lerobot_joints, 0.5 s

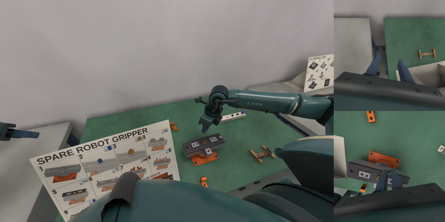R joints 72 71 -86 118 -102 81 18, 384 -310 977, 2 0 -100, 50 -87 1, 12. L joints 106 85 -104 114 -94 62 13, 467 376 1104, 47 -15 -87, -30 -95 1, 48. Torso joints 493. Base. Head -17 43. Camera 108 -24 1426, 70 -22 -68, -29 -96 0
{"right_j1.pos": 72.4, "right_j2.pos": 70.8, "right_j3.pos": -86.0, "right_j4.pos": 117.5, "right_j5.pos": -101.6, "right_j6.pos": 80.8, "right_j7.pos": 17.7, "right_grip.pos": 11, "left_j1.pos": 106.3, "left_j2.pos": 84.6, "left_j3.pos": -104.0, "left_j4.pos": 113.9, "left_j5.pos": -93.8, "left_j6.pos": 62.5, "left_j7.pos": 13.4, "left_grip.pos": 43, "t1.pos": 493.0, "forward.pos": 0.0, "left.pos": 0.0, "turn_left.pos": 0.0, "pan.pos": -17.1, "tilt.pos": 42.9}

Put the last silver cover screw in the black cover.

{"right_j1.pos": 72.4, "right_j2.pos": 59.5, "right_j3.pos": -85.9, "right_j4.pos": 128.6, "right_j5.pos": -104.2, "right_j6.pos": 86.3, "right_j7.pos": 23.3, "right_grip.pos": 0, "left_j1.pos": 106.3, "left_j2.pos": 84.7, "left_j3.pos": -104.0, "left_j4.pos": 113.9, "left_j5.pos": -93.8, "left_j6.pos": 62.5, "left_j7.pos": 13.4, "left_grip.pos": 43, "t1.pos": 492.9, "forward.pos": 0.0, "left.pos": 0.0, "turn_left.pos": 0.0, "pan.pos": -17.1, "tilt.pos": 42.9}
